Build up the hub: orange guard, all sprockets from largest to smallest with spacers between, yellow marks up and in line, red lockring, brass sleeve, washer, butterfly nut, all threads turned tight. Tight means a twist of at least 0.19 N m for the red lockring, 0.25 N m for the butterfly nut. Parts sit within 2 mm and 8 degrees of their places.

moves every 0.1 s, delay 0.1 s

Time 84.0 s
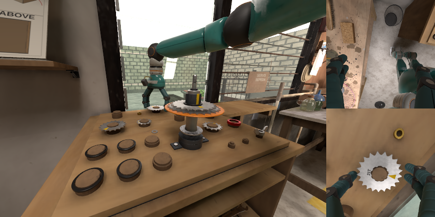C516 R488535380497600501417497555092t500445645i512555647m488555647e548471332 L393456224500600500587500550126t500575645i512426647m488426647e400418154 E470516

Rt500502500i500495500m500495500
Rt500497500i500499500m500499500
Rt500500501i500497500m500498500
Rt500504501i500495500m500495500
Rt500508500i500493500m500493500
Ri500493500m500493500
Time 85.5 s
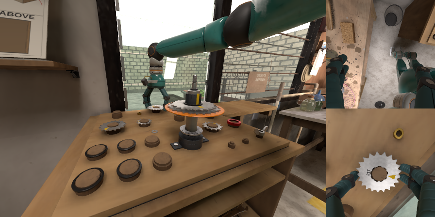C516 R488534380497600501417497555082t500447646i512546647m488546647e548471332 L393456224500600500587500550126t500575645i512426647m488426647e400418154 E470516

R503482491500491499500
R507481482500481498500
R512473470501467498500e528482499
R516466460501456497500e535477496
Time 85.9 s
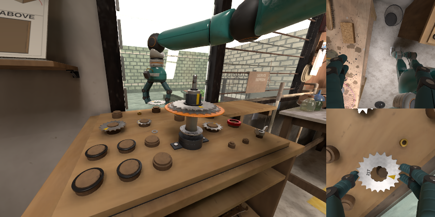C516 R490526375499600502407498537082t500447646i512546647m488546647e552467332 L393456224500600500587500550126t500575645i512426647m488426647e401418153 E470516

R518461454500450496500e533477494
R518458451499447495500e528479493
R519458451498446495500e524479492
R519458451498446495500e523480491
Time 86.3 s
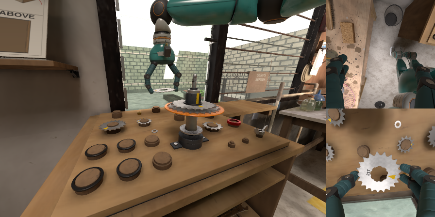C516 R498509355503600503407504464082t500447646i512546647m488546647e566457330 L393455224500600500587500550126t500575645i512426647m488426647e400418154 E470516

R519458451497447495500e518482492
R518462451497448494500e513484492
R519473450496449494500e513486492
R520487448496451494500
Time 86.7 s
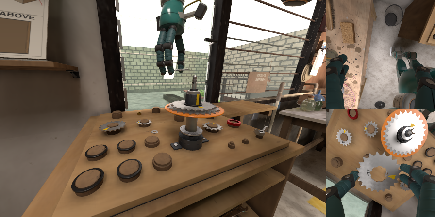C516 R506493334507600505460507409082t500447646i512546647m488546647e574450326 L393456224500600500587500550126t500575645i512426647m488426647e400418153 E470516

R519496451496455495500
R516503458495460495500
R510517472495463496500
R504529487495466496500
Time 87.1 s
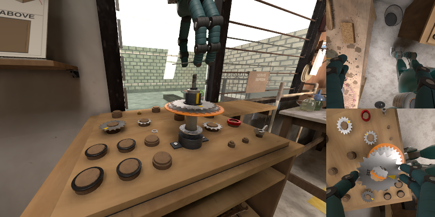C516 R514492315511599506523503403082t500447646i512546647m488546647e579447324 L393455224500600500587500550126t500575645i512426647m488426647e400418154 E470516

R501531496496471496500
R500526499497478498500e499511503
R500515499498488499500e500505501
R500505500
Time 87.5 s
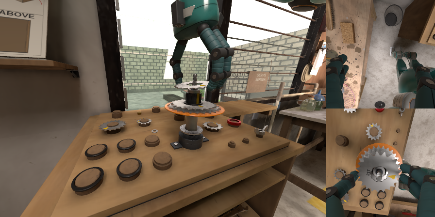C516 R515504313513599505558497419082t500447646i512546647m488546647e579453325 L393455224500600500587500550126t500575645i512426647m488426647e401418154 E470516

hold
hold
R500500500
R500502500
R499504500
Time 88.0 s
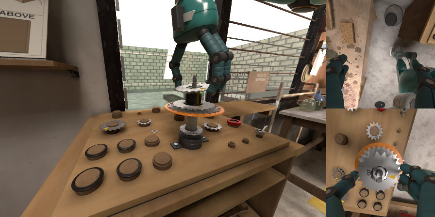C516 R515505313513599505559496419082t500447646i512546647m488546647e579453325 L393455224500600500587500550126t500575645i512426647m488426647e401418154 E470516

R499505500
R500504500
hold
R500502500
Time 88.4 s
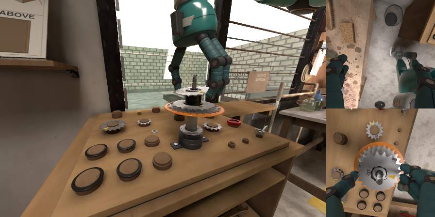C516 R515507313513599505559496419082t500447646i512546647m488546647e579454326 L393455224500600500587500550126t500575645i512426647m488426647e401418154 E470516

hold
R501501500
R502500501499499502500
R502501501498499504500
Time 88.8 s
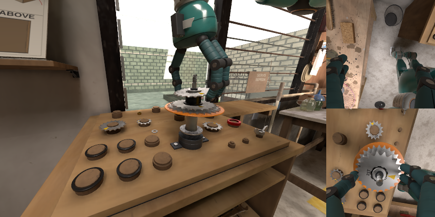C516 R515507313513599505559496420082t500447646i512546647m488546647e579454326 L393455224500600500587500550126t500575645i512426647m488426647e401418154 E470516

R501502500496500506500
R501502500496500506500
R500501501496500505500
R500501501497500504500
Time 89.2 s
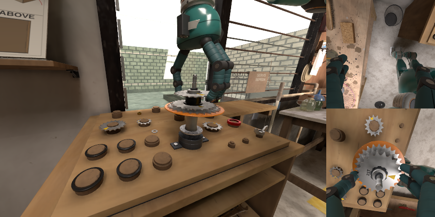C516 R515508313505600500560497420082t500447646i512546647m488546647e585454323 L393455224500600500587500550126t500575645i512426647m488426647e400418154 E470516

hold
R500501500499500501500
hold
hold
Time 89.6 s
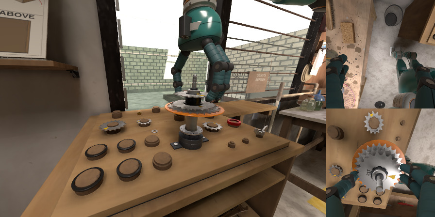C516 R515509313502600497560497420082t500447646i512546647m488546647e588454322 L393455224500600500587500550126t500575645i512426647m488426647e400418154 E470516

R500500500
R500505500
R500510500
R500508499
R500503500t500506500i500496500m500496500
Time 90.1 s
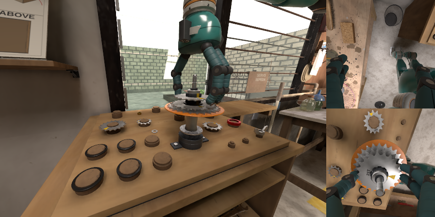C516 R515511313502600497560497420082t500447646i512546647m488546647e588455322 L393455224500600500587500550126t500575645i512426647m488426647e400418154 E470516

Rt500502500i500499500m500499500
R500500500t500499500i500501500m500501500
Rt500498500i500502500m500502500
Rt500497500i500503500m500503500
Rt500496500i500504500m500504500
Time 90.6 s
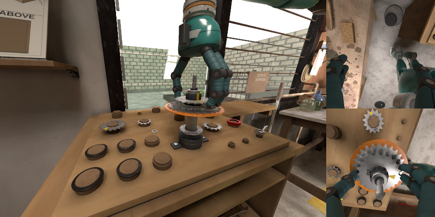C516 R515511313502600497560497420085t500446646i512548647m488547647e588456322 L393455224500600500587500550126t500575645i512426647m488426647e400418154 E470516

Rt500496500i500507500m500507500
Rt500499500m500506500
hold
Rt500501500
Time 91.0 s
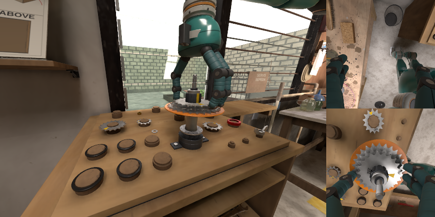C516 R515511313502600497560497420095t500442646i512554647m488553647e588456322 L393455224500600500587500550126t500575645i512426647m488426647e401418154 E470516

R500499500
R500495500
R500491500
R500489500
R500489500
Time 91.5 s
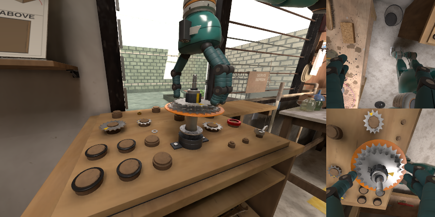C516 R515509313502600497560497420095t500443646i512555647m488555647e588455322 L393455224500600500587500550126t500575645i512426647m488426647e400418154 E470516

R500493500
hold
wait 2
Rt500497500i500503500m500503500
Rt500492501i500509501m500509501
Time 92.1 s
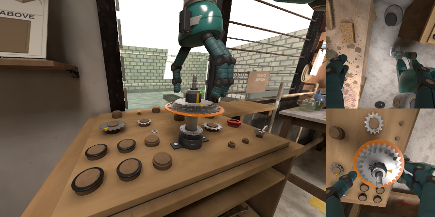C516 R515506313502600497560497420095t500443646i512555647m488555647e588454322 L393455224500600500587500550126t500575645i512426647m488426647e400418154 E470516

Rt500488501i500515500m500510501
Rt500486500i500515500m500511501
Rt500490499m500511499
hold
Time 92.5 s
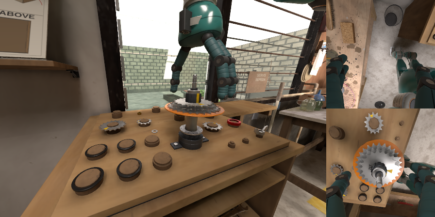C516 R515506313502600497560497420125t500428646i512572647m488568648e587454322 L393455224500600500587500550126t500575645i512426647m488426647e400418154 E470516

hold
hold
R496501500500499500500t500505500i500496500m500496500
R490501499500498500500t500512500i500488500m500488500
